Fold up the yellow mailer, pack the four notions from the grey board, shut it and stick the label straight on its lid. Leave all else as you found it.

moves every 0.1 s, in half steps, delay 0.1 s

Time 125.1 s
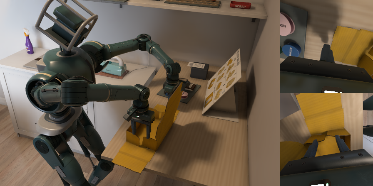C530 R510683472504600498411505545059e454602427 L553694558501600503455503411000e514626619

L502518498
hold
hold
L496504491500498500500
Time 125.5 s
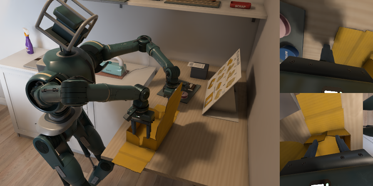C530 R510683472505600498411505545059e454602427 L553698558502600503455504411000e515627619

L488504486
L488506486500498502500
L494504489
L498498491493500507500
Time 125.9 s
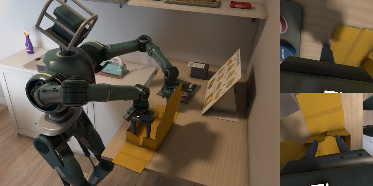C530 R510683472504600498411505545059e454602427 L551698557502600503456504410000e515627619

L500492492482500509500
L500484490475500512500e487504528
L498478487471500515500e487502526
L497474483468500516500
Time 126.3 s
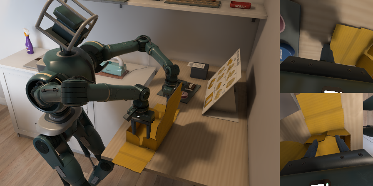C530 R510683472504600498411505545058e454602427 L550696556497600493457492410000e513628622

L496474479469500514500
L491482470469500514500
L491490464469500514500
L489490461471500513500
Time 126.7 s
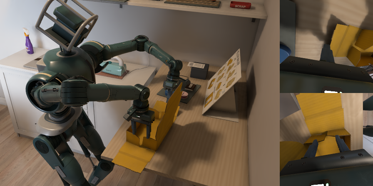C530 R510683472504600498411505545059e454602427 L549690554487595472459469414000e511630627

L491486462474500509540
L496472469477496502540
L497464471480494498540
L494460466481492494540
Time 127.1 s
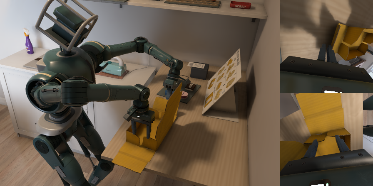C530 R510683473505600498411505545059e454602427 L547686548482587454462451422012e509633630

L493464460481490494540
L492472458481488492536
L490480455481488492500
L490490453479488494500e492502511
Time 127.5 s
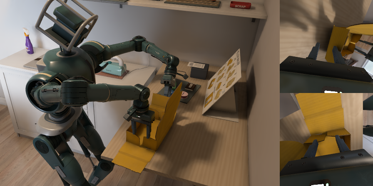C530 R510683473504600499411504545059e454603427 L545678541489580441464442427048e507632633

L490500453478488496500
L490508455480488496500
L490512457483488495500
L490514457487486492500
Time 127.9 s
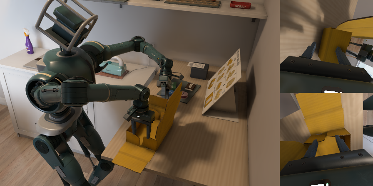C530 R510683473504600499411505545059e454603427 L541676531498570428468432434066e506634635

L492514458490486490500
L491514460492488490500
L493518464496488489488
L492514466507488483500
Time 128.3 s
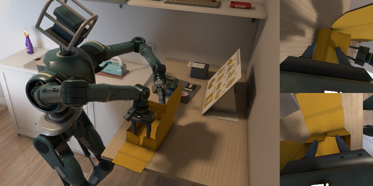C530 R510683473504600499411505545059e454603427 L538679523510563423470428438066e506635634

L491514470518488479483e523466464
L497514483524492478500e521472465
L503516494528494479493e518482467
L506520499530496479500e519484465
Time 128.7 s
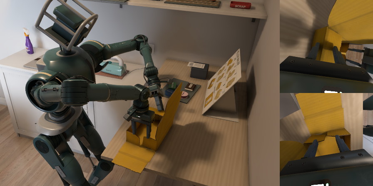C530 R510683473505600499411505545059e455602427 L536680518526566430465439429045e510629628

L506522499530496481495e519486463
L506526501532496480500e520486457
L504532501534498480497e521490451
L506534501534498480500e521486443
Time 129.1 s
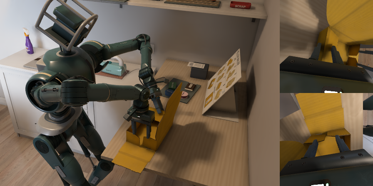C530 R510683473504600499411505545058e455602427 L536683518540574446459461417034e514626621

L504538499536498480500
L506532501538498483500
L507528503535500486492
L509518508524500490500
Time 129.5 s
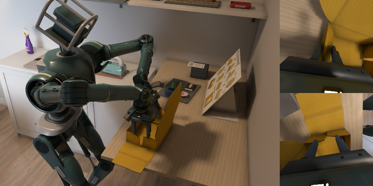C530 R510683473504600499411504545058e455603427 L536689518552578464456488411032e518623608

L507508505511500496490
L509502508504498501485
L510500510
L509500506504500501495
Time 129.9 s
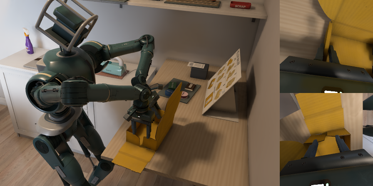C530 R510683473504600499411504545059e454603427 L537690520555578472456499410013e518621604

L507500505
L509502506
hold
hold
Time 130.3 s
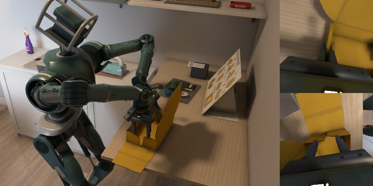C530 R510683473504600499411504545059e454603427 L537690520555579472456500410009e518621605

L507508505
L507516505
L507522505
L507528505
L507534505
L507536505
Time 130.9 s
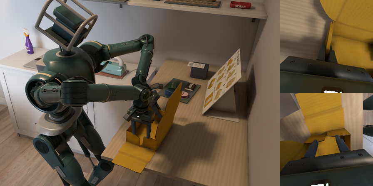C530 R510683473505600499411505545059e455603427 L537690520556578472456500410009e518622605

L507538505
L507540505
L507542505
L507540505
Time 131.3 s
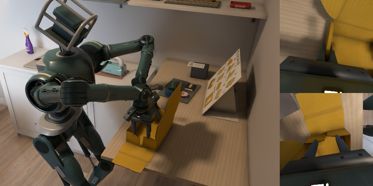C530 R510683473505600499411505545058e455603427 L537691520556578472456500410010e519623604

L507540505
L507540505
L507538505
hold
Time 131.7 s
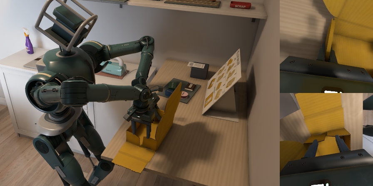C530 R510683473504600499411504545058e455603427 L537693520556578472456500410010e519624604

hold
R497494493501486506492 L505520505
R496458491500470508460 L506508503
R498444491501464504460 L506506503
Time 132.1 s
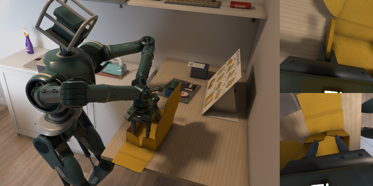C530 R510681472502600500408502539051e454603426 L537693520555579473456500410009e519624604

R496454489500464502460 L505504505
R496478487500464502463 L508504512
R496492489500464502500e495498495 L512504521
R496498491498464502500 L513504527
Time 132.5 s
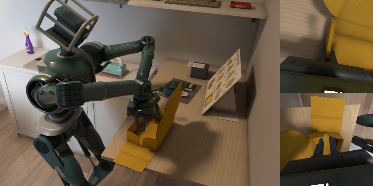C530 R509673469500600500401500512015e451602424 L539693522555579473456500410009e519624605

R496498491498464502500 L513504529
R494500487500464502500 L513504527
R494502487500464502500 L513504527
R494504487500464502500 L513504527
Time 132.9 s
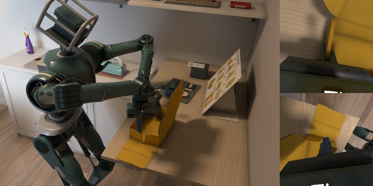C530 R508672467499600499401499485000e449603422 L541693527555579473456500410009e517624611

R492504486498462502500 L513504529
R492504486498462500500 L513504527
R494506487500464500500 L514506525
R494506487500464502500e493504495 L509514516
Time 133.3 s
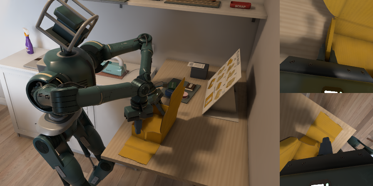C530 R506673464499600498410498457000e448605420 L544693532555579473456500410009e515624617

R494508487500464502500 L504522509
R495510485500464502500 L503524505
R493516480500464502500
R489528471500464502500
